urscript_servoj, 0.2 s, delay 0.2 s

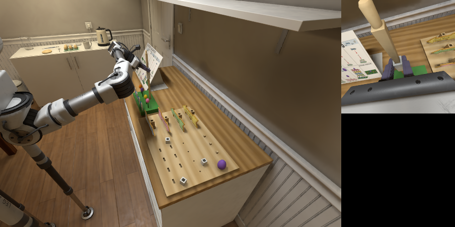R joints 0 103 -86 90 53 -94 -93, 788 393 1076, 77 0 -64, 0 -100 1, 21. Torso joints 622. Base. Camera 561 -578 1498, 29 73 -62, 93 -37 1
servoj([0.0037, 1.7980, -1.4953, 1.5779, 0.9253, -1.6340, -1.6186])
rq_move(206)
set_torso([0.622])
set_base([0.000, 0.000, 0.0000])

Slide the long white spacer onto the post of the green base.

servoj([0.0085, 1.6808, -1.6168, 1.6257, 0.8092, -1.5711, -1.5118])
rq_move(255)
set_torso([0.620])
set_base([0.000, 0.000, -0.0002])
